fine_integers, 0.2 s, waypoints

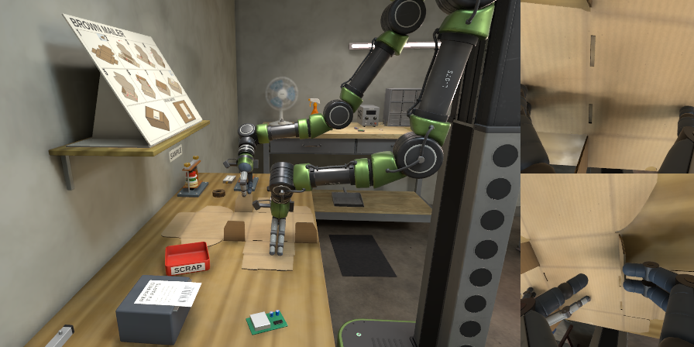R 610 -110 73, 0 23 -97, 0 -97 -23, 43, tips 0 -33 130, 12 27 129, -12 27 129. L 486 80 -3, 8 0 -100, 0 -100 0, 126, tips 0 103 127, 12 -103 128, -12 -103 128. Base. Camera 453 1032 498, 8 -96 -28, -100 -8 -1
60954,-11006,7309,-29066,70,-50,4314,0,-3321,12968,1152,2693,12869,-1151,2714,12863,48617,7982,-274,-31345,-23,-1255,12610,0,10282,12676,1151,-10256,12831,-1151,-10333,12768,0,0,0

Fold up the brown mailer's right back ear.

60848,-8219,7076,-29001,85,-1,4560,0,-3330,12911,1151,3000,13122,-1152,2970,13164,48322,8054,-1376,-31212,96,-1147,12610,0,9938,12831,1152,-10320,12758,-1151,-9476,13410,-9,-23,-3
